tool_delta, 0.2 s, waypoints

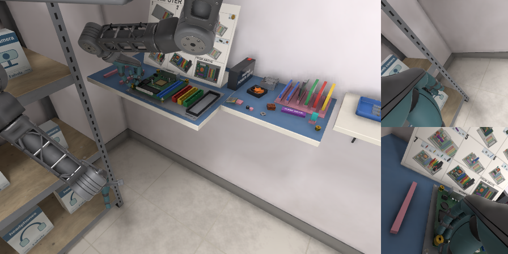R -227 447 804, 0 100 0, 80 0 60, 12, tips 11 35 123, 25 61 125, 9 62 125, -10 40 58. L -307 732 498, 0 100 -1, 34 -1 -94, 96, tips 15 12 123, 21 -106 124, 4 -106 125, -13 -107 122. Camera 1364, 0 64 77, 100 0 0

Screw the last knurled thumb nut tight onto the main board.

R501500485500500500501t500499500i501499500m500500500r500500501
